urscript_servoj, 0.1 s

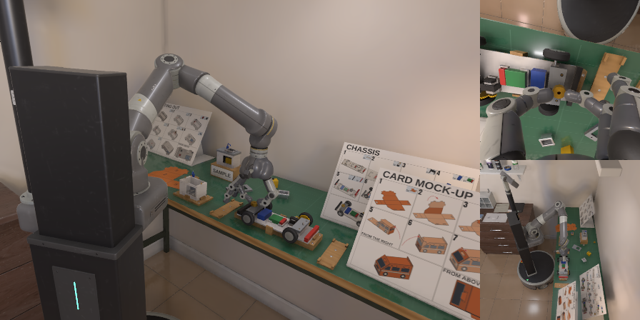R joints -6 58 -83 125 43 80 152, 286 -358 66, 0 0 -100, 29 96 0, 17, tips 0 -23 159, 30 95 176, 0 18 161, -30 95 177. Torso joints 690. Base. Camera -641 -450 539, 93 15 -33, 19 -98 7
servoj([-0.1096, 1.0048, -1.4572, 2.1866, 0.7483, 1.3879, 2.6579])
rq_move(226)
set_thumb([0.000, -0.023, 0.159])
set_index([0.030, 0.095, 0.176])
set_middle([0.000, 0.018, 0.161])
set_ring([-0.030, 0.095, 0.177])
set_torso([0.690])
set_base([0.000, 0.000, 0.0000])

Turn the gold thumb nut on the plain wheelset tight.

servoj([-0.0842, 0.9110, -1.3934, 2.1808, 0.7086, 1.2915, 2.3643])
rq_move(215)
set_thumb([0.000, -0.027, 0.159])
set_middle([0.000, 0.022, 0.161])
